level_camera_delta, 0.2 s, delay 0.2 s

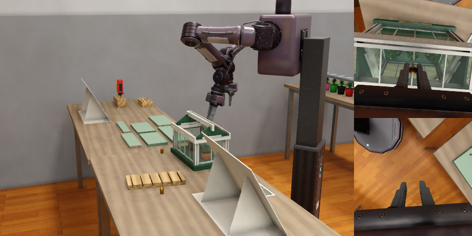R 283 521 2290, 0 100 0, -95 0 30, 26. L 163 523 1984, -26 96 -11, 38 0 -93, 14. Base. Camera 732, 0 26 97, 100 1 0

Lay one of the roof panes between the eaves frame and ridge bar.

R500499500500500500500 L501509500500500500486 B500500500
